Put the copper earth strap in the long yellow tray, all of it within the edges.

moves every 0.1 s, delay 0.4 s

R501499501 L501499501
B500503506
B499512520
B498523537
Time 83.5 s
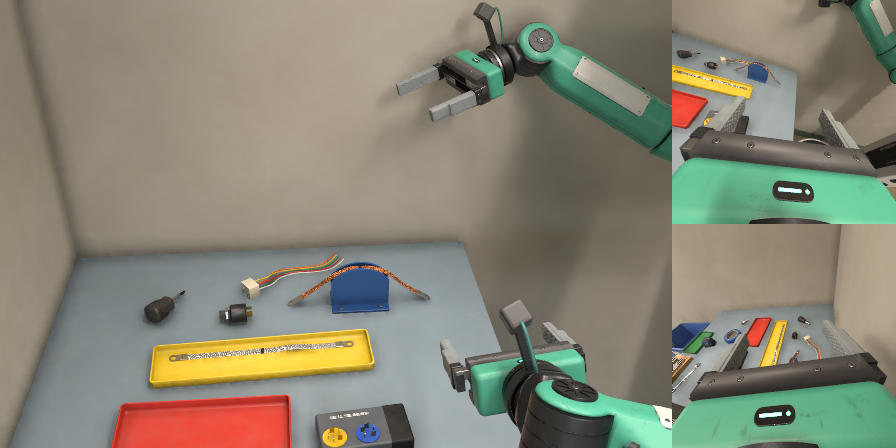C533 R530626530410525464464506593110e660648522 L546650417492534594599490512110e642635349

B497531551
B496535559
B496535558
B497530551
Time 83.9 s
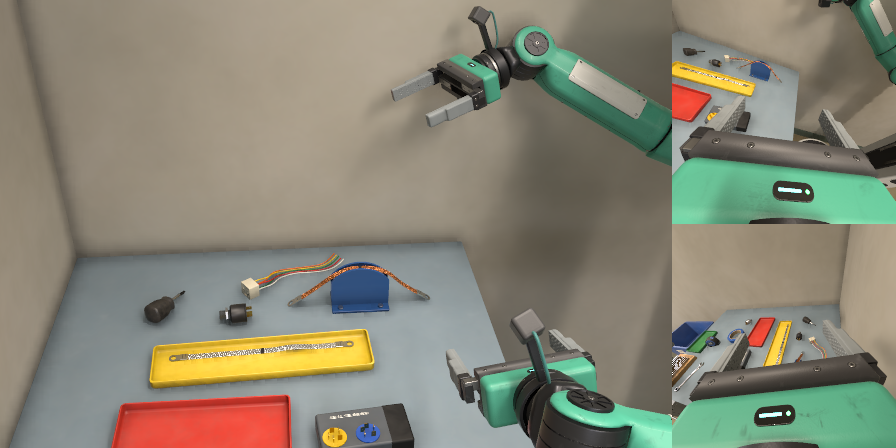C533 R526626518413525458458506591110e657648517 L549649406486535593598490518110e649635343

B498521536
B499510518
hold
hold
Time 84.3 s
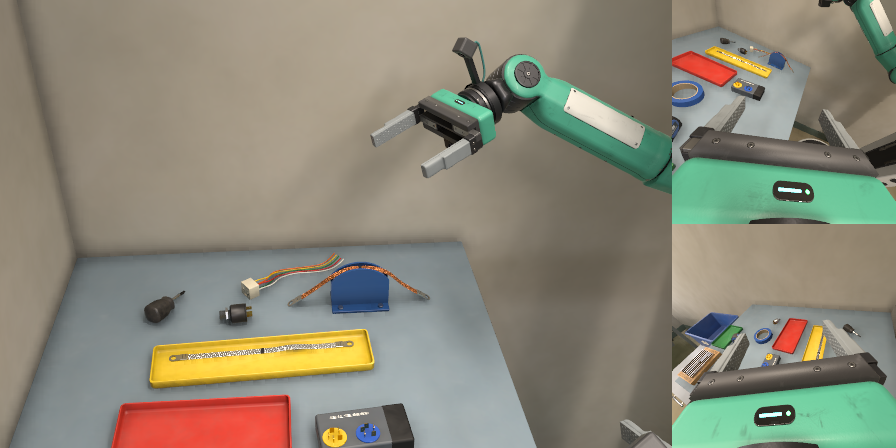C533 R520625476421526444444505582110e649648500 L561650370471534589593490534110e671635326

hold
hold
hold
hold
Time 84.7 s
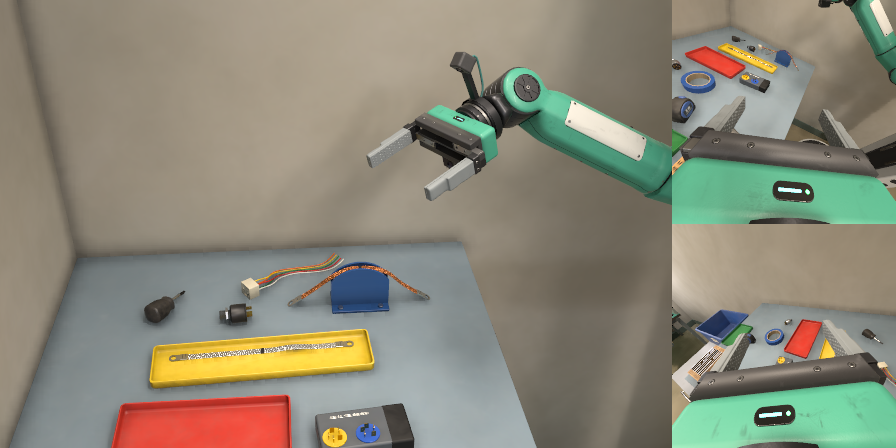C533 R519626471423525442441506581110e647648497 L564649366468534588592490537110e675635324

L501499501
R501500502
hold
R501500501500500500460
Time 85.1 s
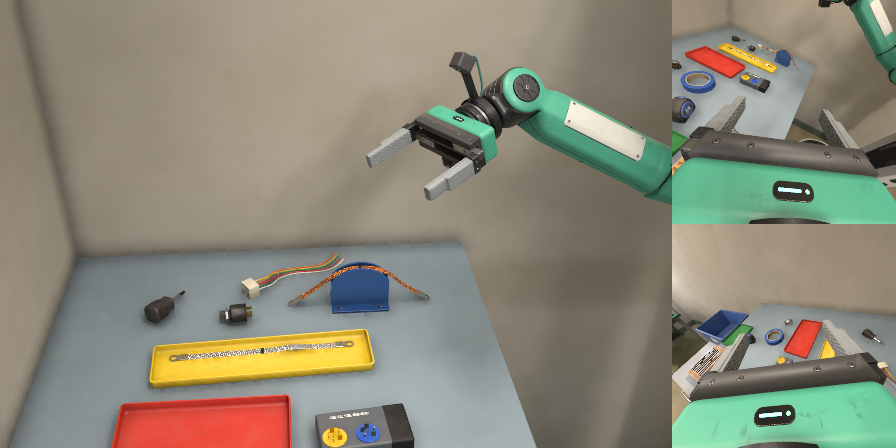C533 R519626470423525442441506581110e648648496 L564650365468534588592490537110e675635324

R503506507501502498460
R506514516502504495460
R510524525503506492460
R514531532505507490474
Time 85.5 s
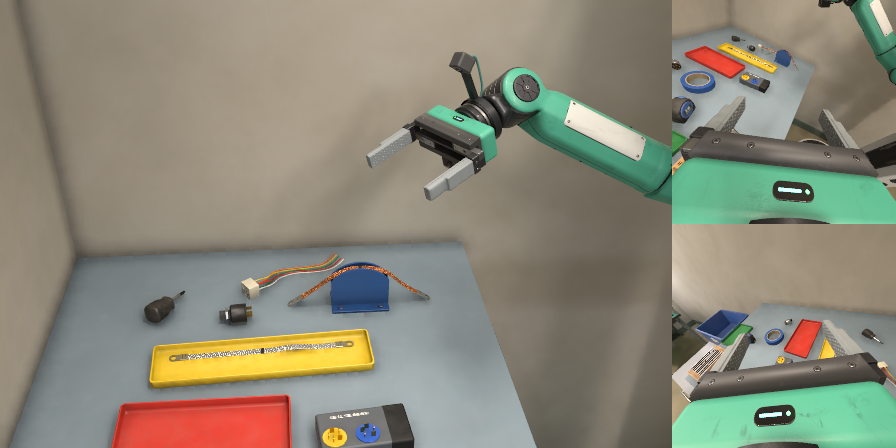C533 R519626470423525442441506581102e648648496 L564650365468534588592490537110e675635324

R517537535506508489500
R518541536506509488500
R519544536506510487500
R520544535506511487500
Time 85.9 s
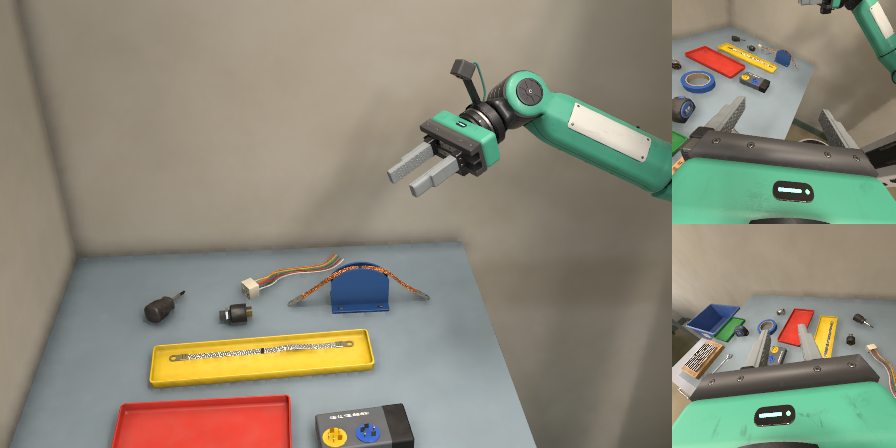C533 R523636480422537450449508585036e653648498 L564650365468534588592490537110e675635324

R520545534506511487500e514497498
R518545533506510487500
R516548532506510486500
R515549529506510486500
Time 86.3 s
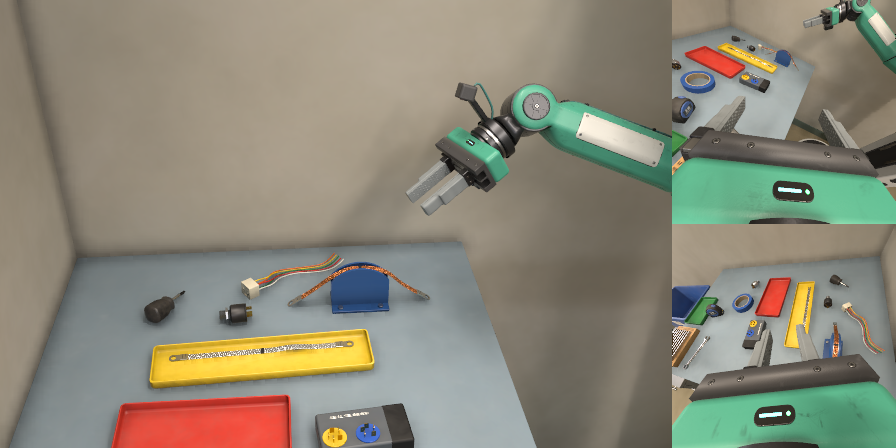C533 R531655495424555465463508593036e662646497 L564650365468534588592490537110e675635324

R511547525506510488500
R505543521506509489500e490502493
R500537515505507490500e486503495
R497530509504506492500e484503494
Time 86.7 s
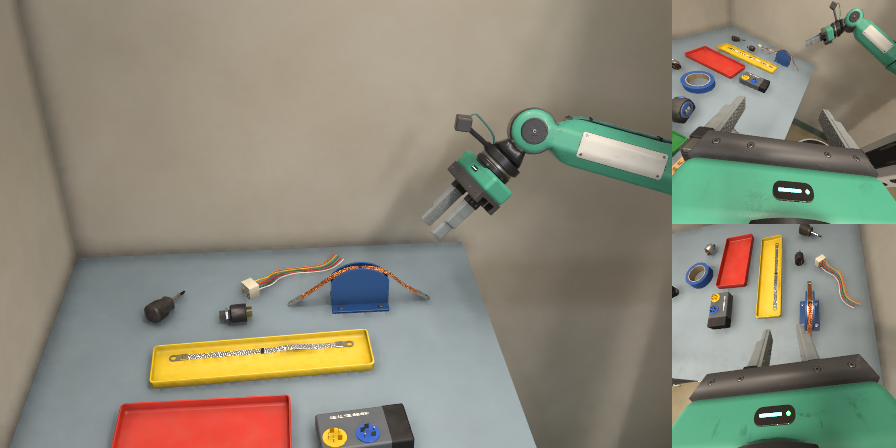C533 R538676508433572481479506598036e664646495 L564650365468534588592490537110e675635324

R496521505502505494500e486502493
R496513502501503496500e488501494
R498505501501501498500
hold
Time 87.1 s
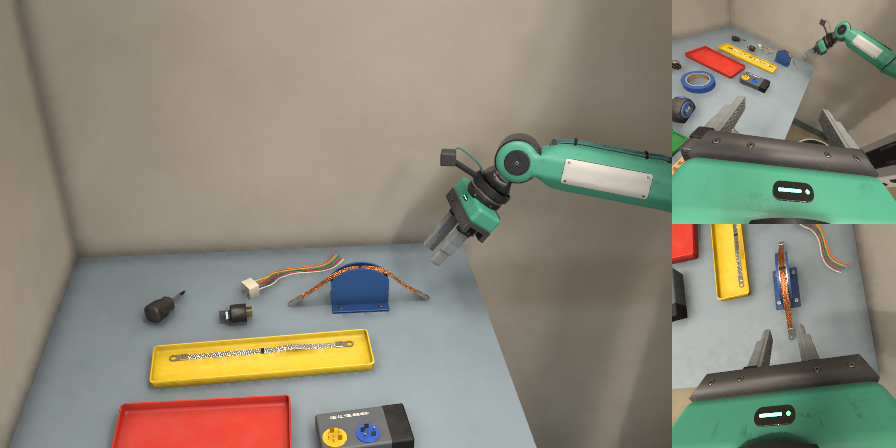C533 R538692515443582494491501600036e659647492 L564650365468534588592490537110e675635324

hold
hold
hold
hold
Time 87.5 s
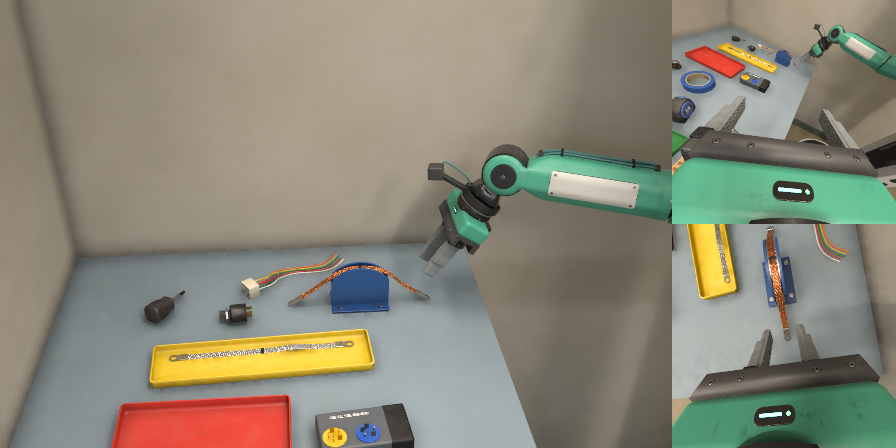C533 R537696515446584496493500600036e656647491 L564650365468534588592490537110e675635324

hold
R501499501
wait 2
R496509500
R490518500
R485523500
R485523500e479502489
R488519500e481501487
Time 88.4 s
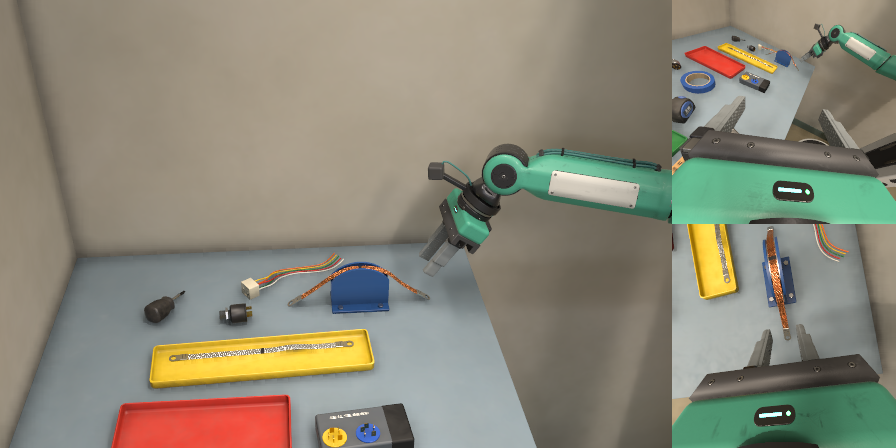C533 R536697515446584496493500600036e655647491 L564650365468534588592490537110e675635324

R492513499e488501494
R496508500e493500500
R498504501e496500501
Re498500500
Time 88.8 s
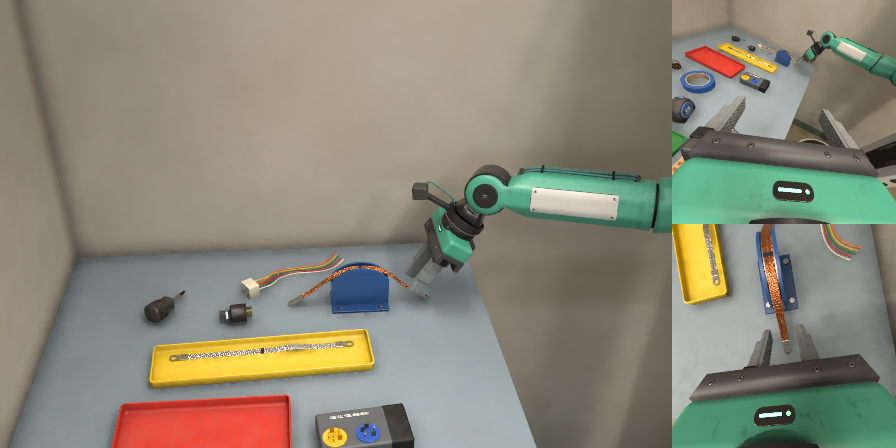C533 R530707515446584496493500600036e647648488 L564650365468534588592490537110e675635324

hold
R501499501500500500464
hold
hold
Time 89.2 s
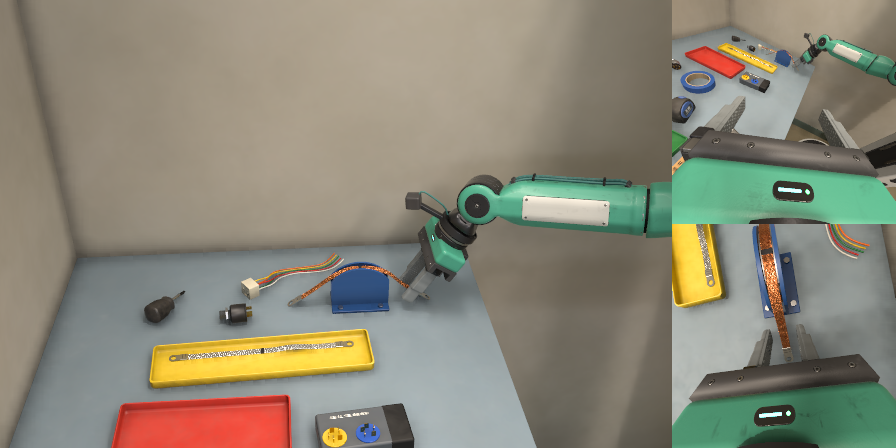C533 R528710515446584496493500600036e645648488 L564650365468534588592490537110e675635324

hold
hold
hold
R500493500500499500500
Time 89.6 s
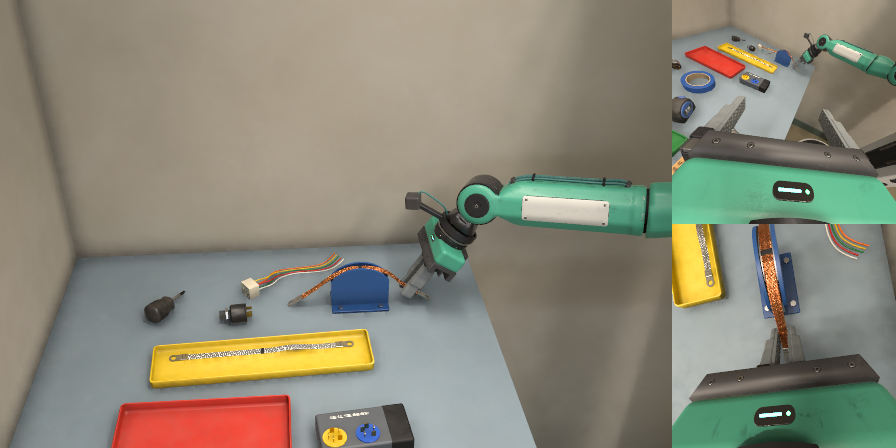C533 R528709515446584496493500600011e645648488 L564650365468534588592490537110e675635324

R498484500
R496474500
R494466499500500501500
R490458499e491500498
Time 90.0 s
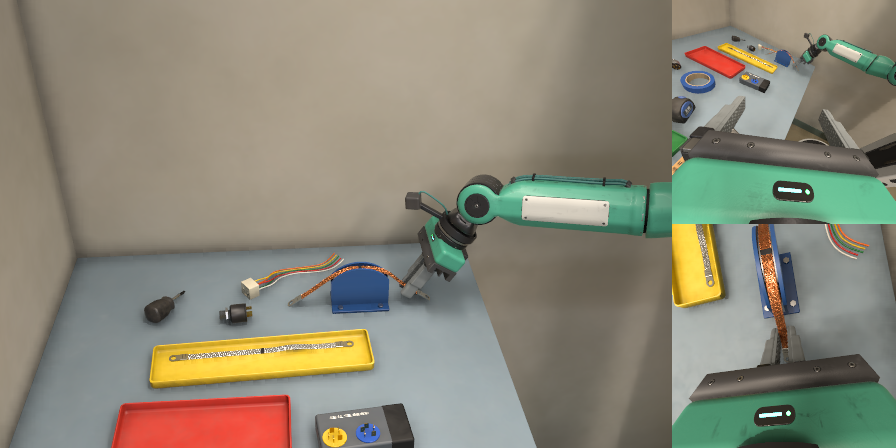C533 R528708515446584496493500600011e645648488 L564650365468534588592490537110e675635324

R485451499e485500501
R481450498e478500501
R479451497e473499500
R478452496e469498496
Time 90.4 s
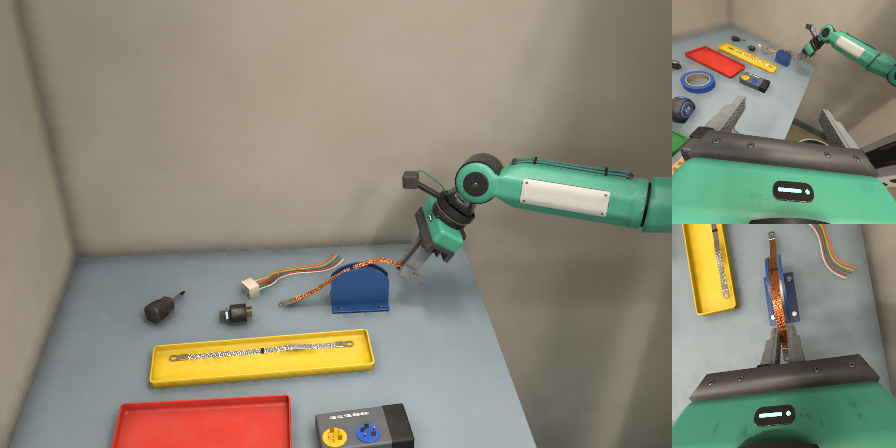C533 R525694514445583496492500600011e644648487 L564650365468534588592490537110e675635324

R477452494500500501500e462495483
R475456490e460492480
R471459484e460491487
R466468479e461490492
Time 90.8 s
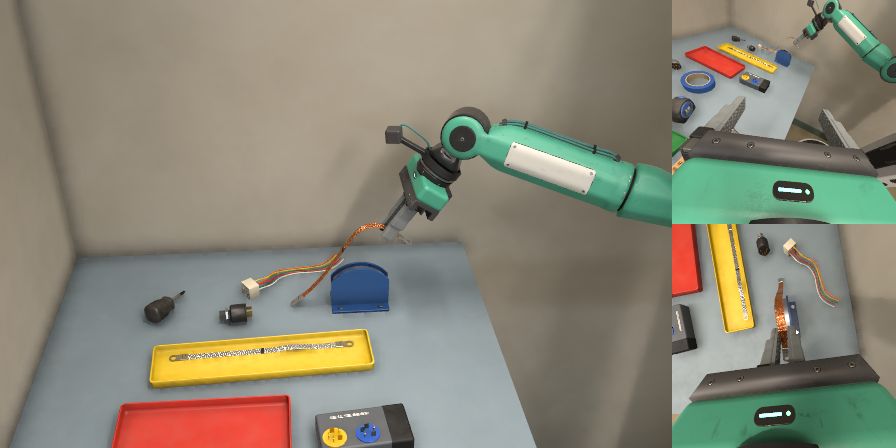C533 R516673513445583496492500600011e633648486 L564650365468534588592490537110e675635324

R462475476500499500500
R460483473
R459490471499499501500
R458495470e467485493
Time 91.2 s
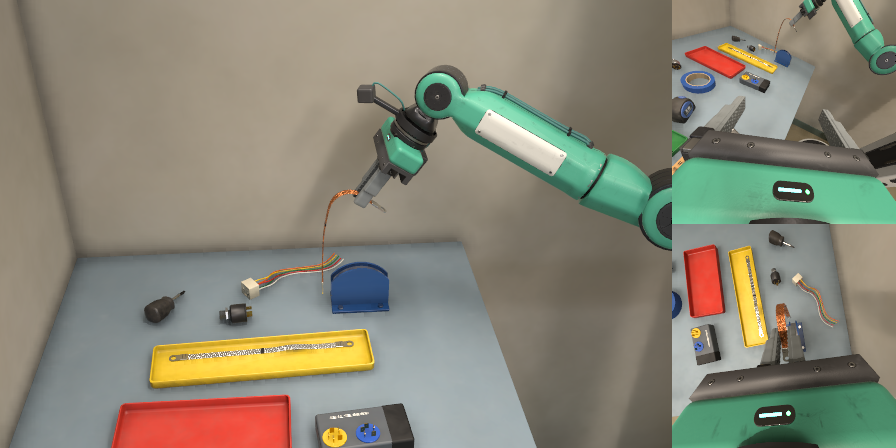C533 R503656506445583496492500600011e616644480 L564650365468534588592490537110e675635324

R457497470500499501500
R458501471
R459504471500499501500
R461507473500498501500
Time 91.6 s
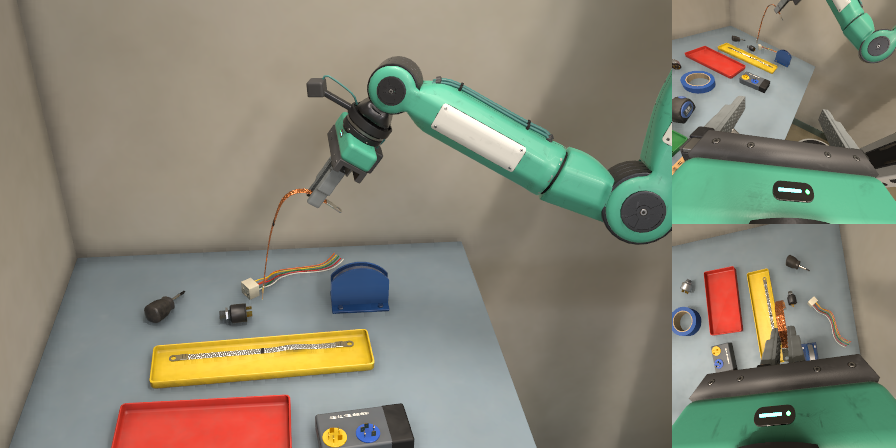C533 R485651493445583495491500600011e600638476 L564650365468534588592490537110e675635324

R464508476
R469509479e476479492
R475508482e479480491
R481508485499499501500e483484495
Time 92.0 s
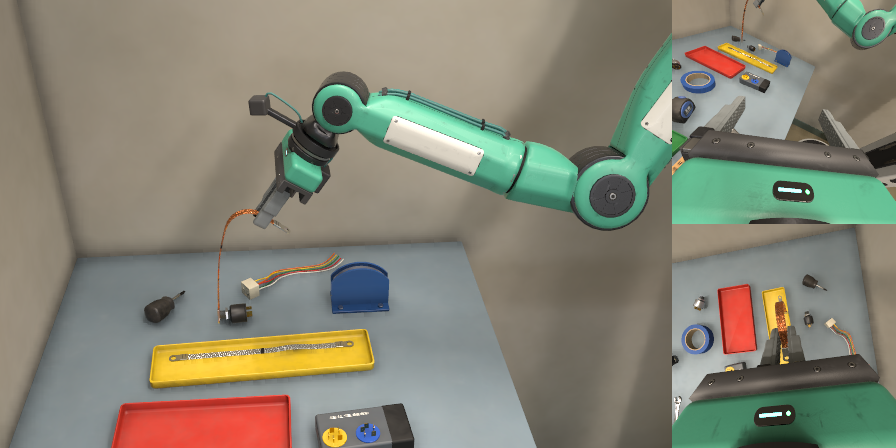C533 R466653481445583494489499599011e587629472 L564650365468534588592490537110e675635324

R485507490
R490505494500500501500
R495502497
R499501499
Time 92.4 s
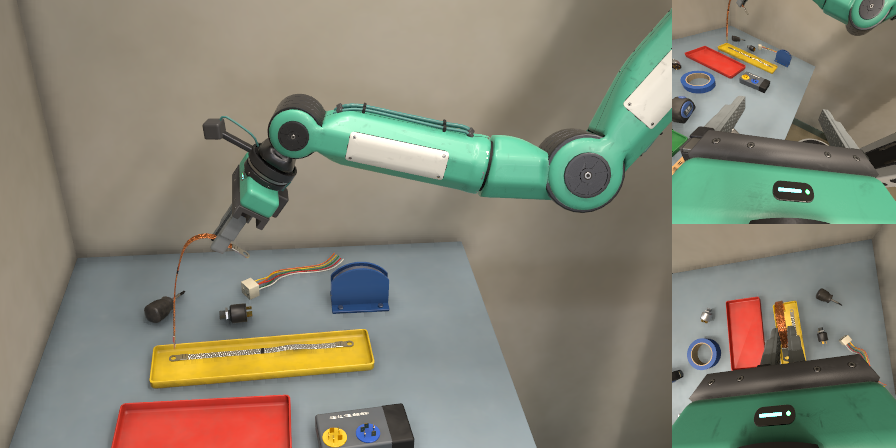C533 R454657472444583493488500599011e578621469 L564650365468534588592490537110e675635324

hold
hold
hold
hold
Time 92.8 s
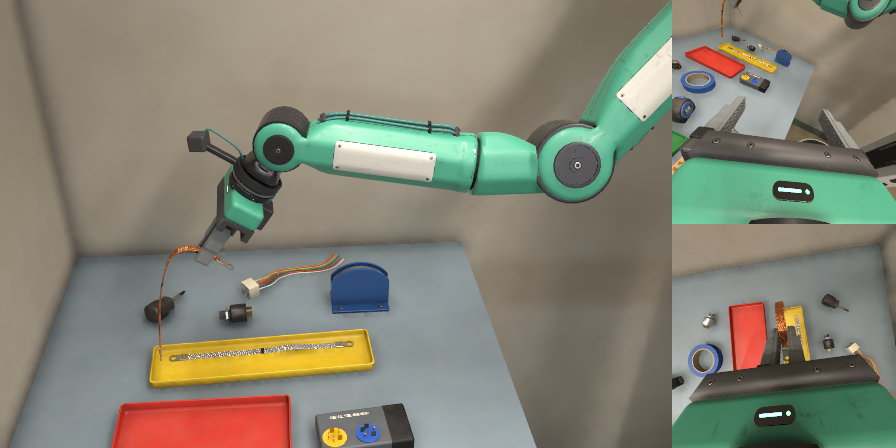C533 R451658470444582494488500599011e575619469 L564650365468534588592490537110e675635324

hold
R501499502
hold
hold
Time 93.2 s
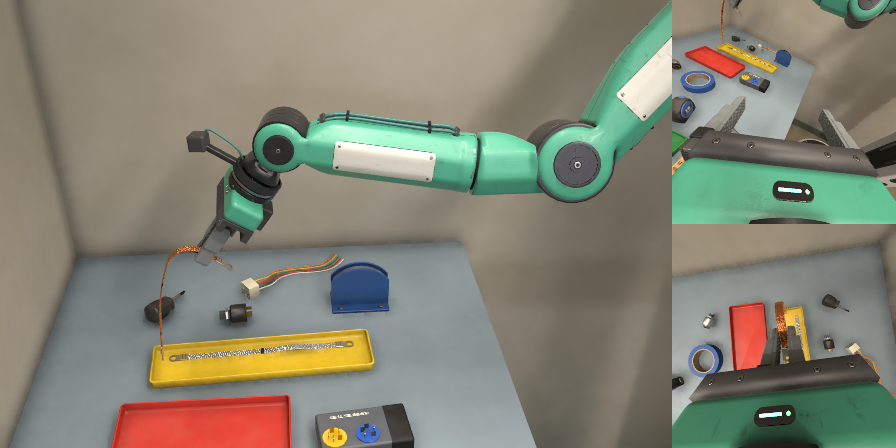C533 R451658470444582493488500599011e575619469 L564650365468534588592490537110e675635324

hold
R502507501
R505516501
R511522502499500499500
R518523503
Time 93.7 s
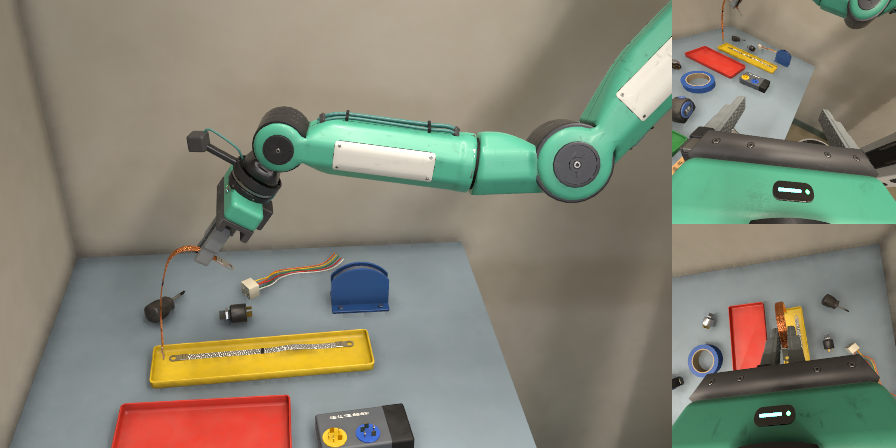C533 R451659470444582493488500599011e575619469 L564650365468534588592490537110e675635324

R529523505500500499500
R539523506501500498500
R544523505500500497500e534522497
R544527506500500496500e534521499
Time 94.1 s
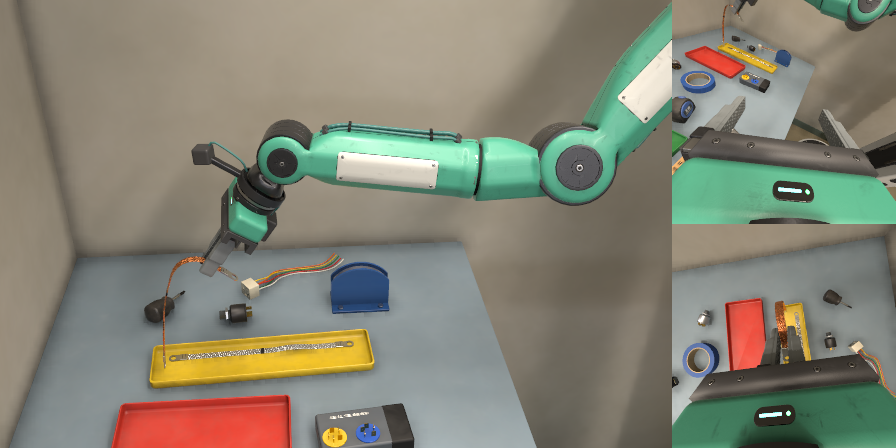C533 R454666470445583493488500599011e579622469 L564650365468534588592490537110e675635324

R540532506501500496500e529517502
R536537505501500495500e524515508
R531541504500500494500e517511509
R525541504500500493500e509507507
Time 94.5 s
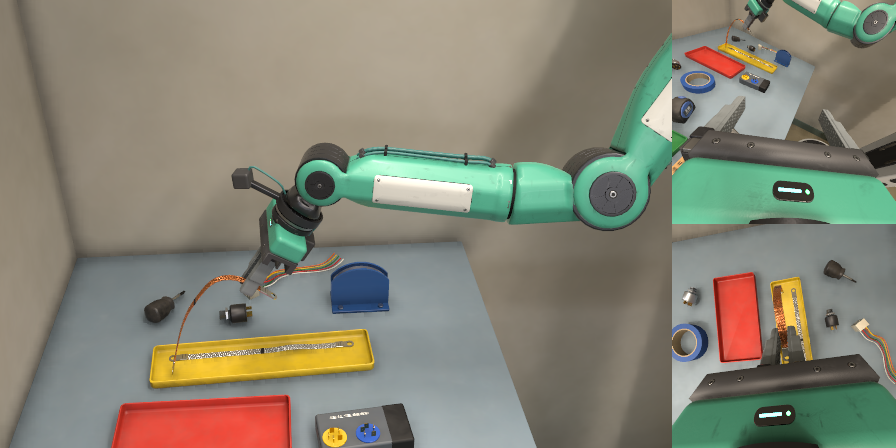C533 R470677472447585493488500599011e594632468 L564650365468534588592490537110e675635324

R520538503501500493500e503503505
R516534503501500494500
R512529502500500495500
R509522502500500496500
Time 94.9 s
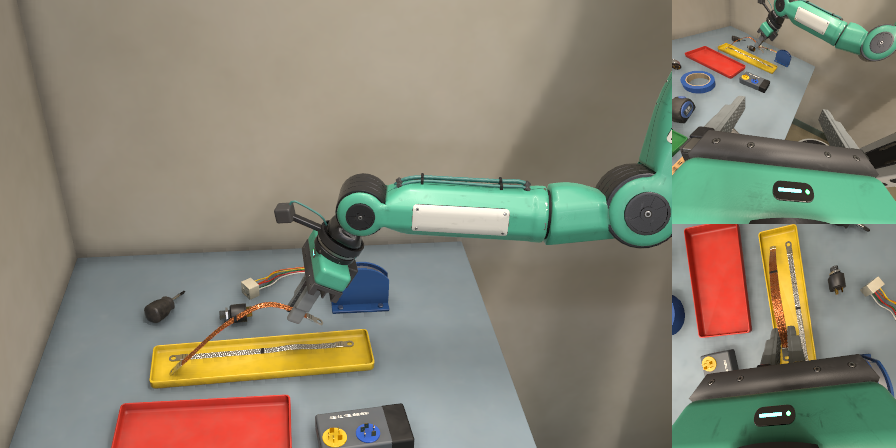C533 R485694474454589494488500599011e603637471 L564650365468534588592490537110e675635324

R505513502500500497500
R503508502
R501503501
hold
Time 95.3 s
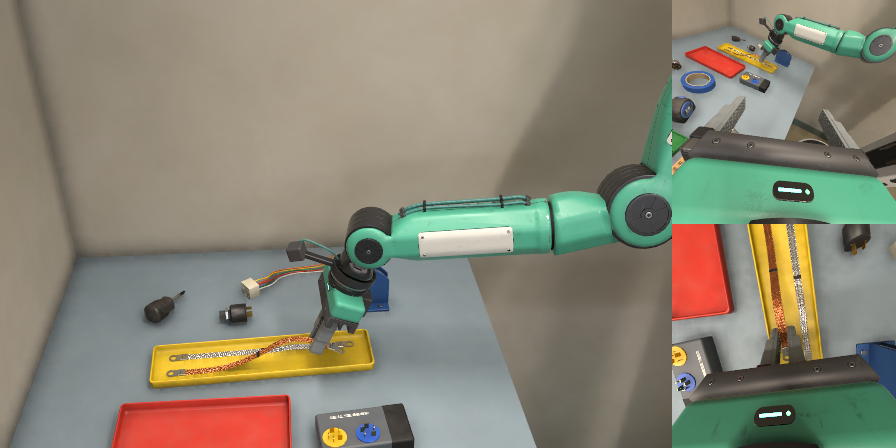C533 R491708475462592495488501599011e603638472 L564650365468534588592490537110e675635324

hold
hold
hold
hold
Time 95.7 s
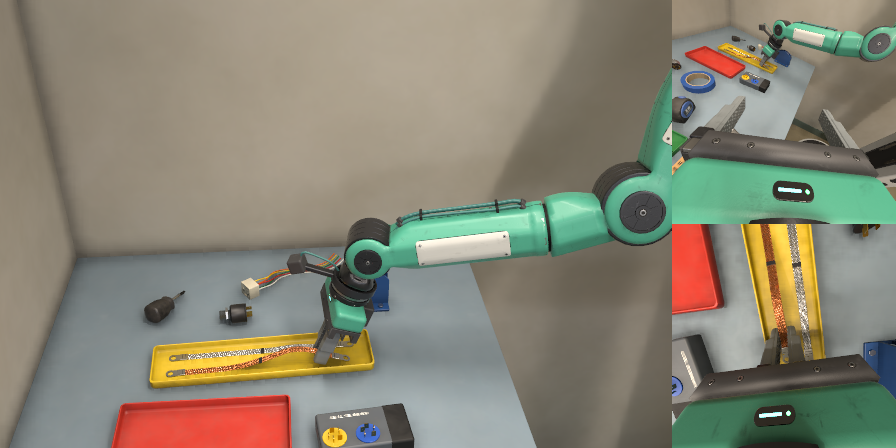C533 R491711475464593495488501599011e602638473 L564650365468534588592490537110e675635324

R501499500
hold
hold
hold
R500499501500500500513
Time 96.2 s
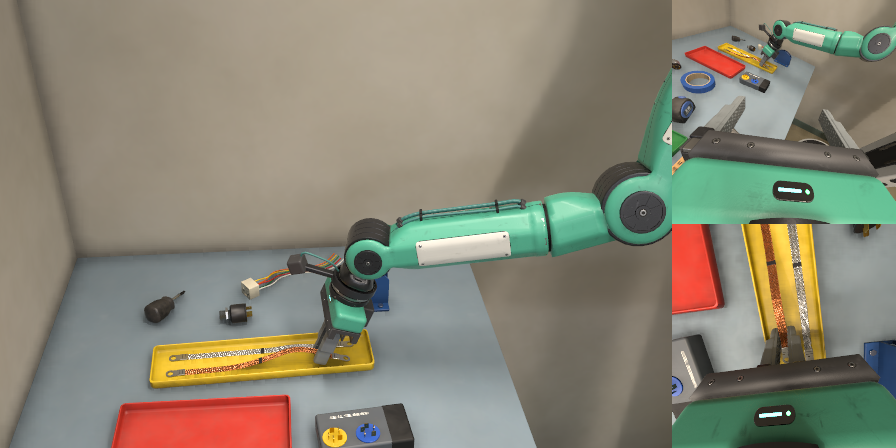C533 R491711475464593495488501599011e602638473 L564650365468534588592490537110e675635324

hold
hold
hold
R502494501
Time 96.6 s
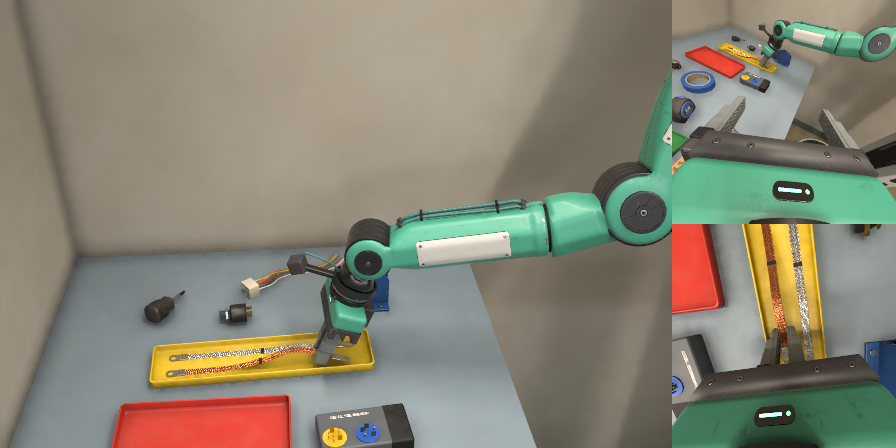C533 R491711475464593495488501599020e602638473 L564650365468534588592490537110e675635324

R504484501
R505470501500500500521e508502497
R506457502e510505505
R508451501e509505504
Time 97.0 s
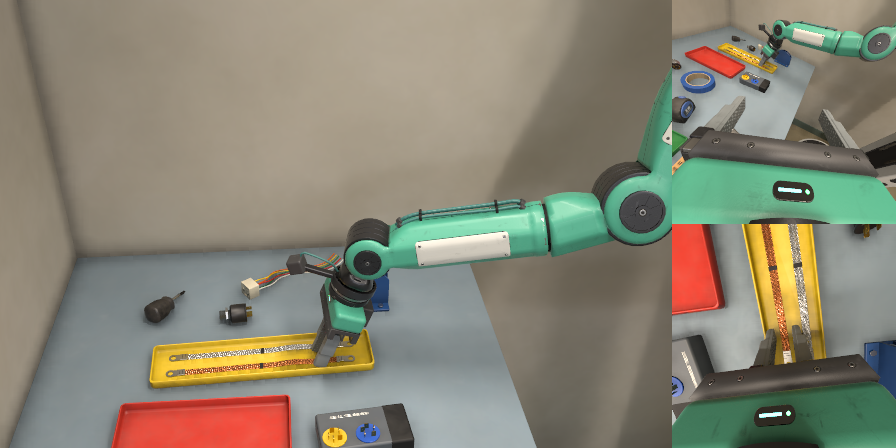C533 R491710475464593495488501599024e602638472 L564650365468534588592490537110e675635324

R508450502e506503504
R506459501e502501503
R504470501e499500501
R503483501
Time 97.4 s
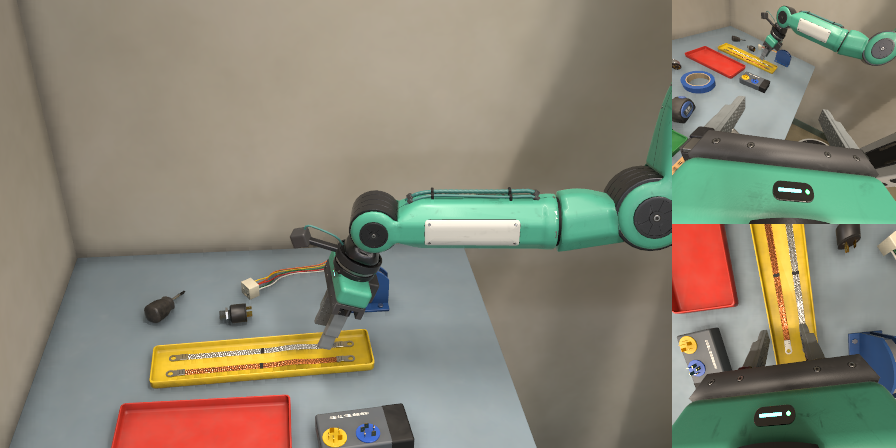C533 R494694475464593495488500599045e607640472 L564650365468534588592490537110e675635324

hold
hold
hold
hold
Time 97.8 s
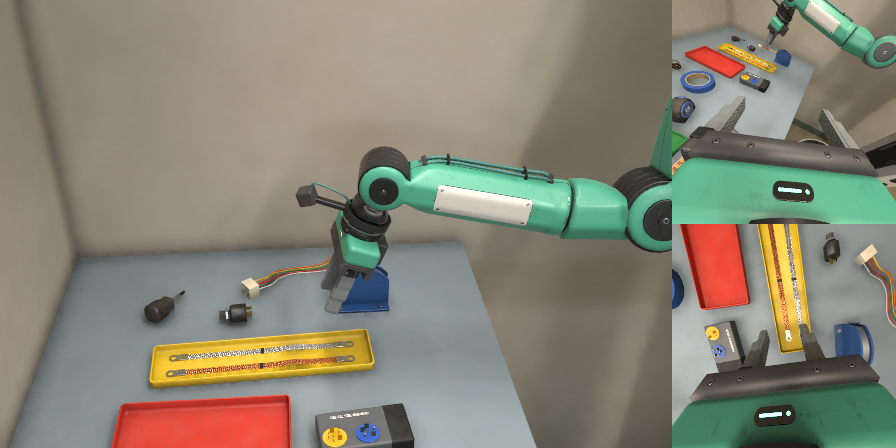C533 R496680475464593495488500599045e609640473 L564650365468534588592490537110e675635324

hold
hold
hold
hold
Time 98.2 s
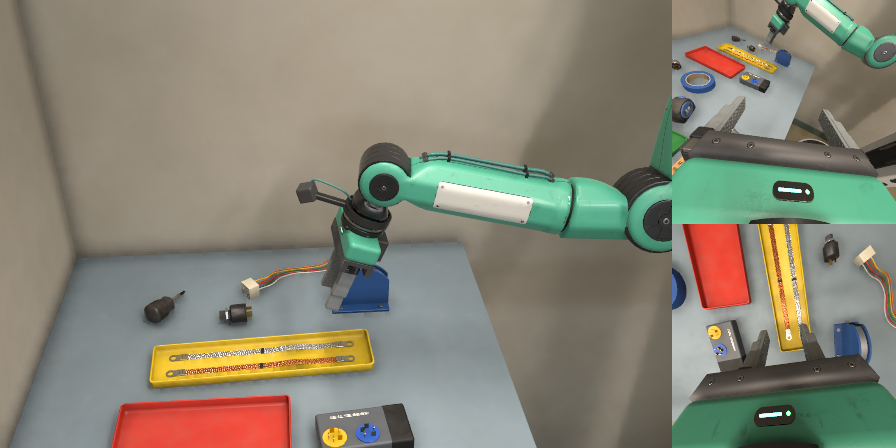C533 R496680475464593495488500599045e608640473 L564650365468534588592490537110e675635324

hold
hold
hold
hold
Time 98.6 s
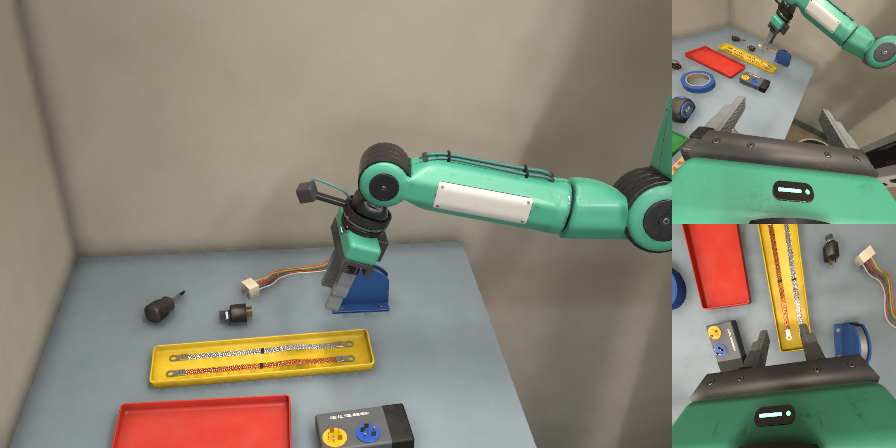C533 R496680475464593495488500599045e608640473 L564650365468534588592490537110e675635324

done
